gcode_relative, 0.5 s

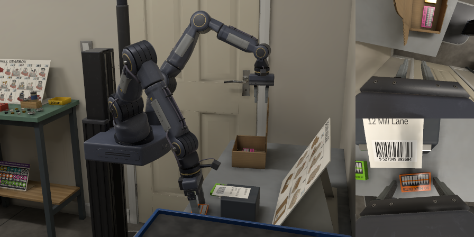R 426 -452 18, 20 3 -98, 13 -99 0, 98. L 521 265 217, 0 0 -100, -99 -12 0, 35. Base. Camera 775 -1660 684, -31 91 -28, 95 32 -3

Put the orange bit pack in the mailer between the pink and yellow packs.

T1 G91 G1 X0.2 Y-0.4 Z-0.3 A0.0 B0.0 C0.0 S74.8
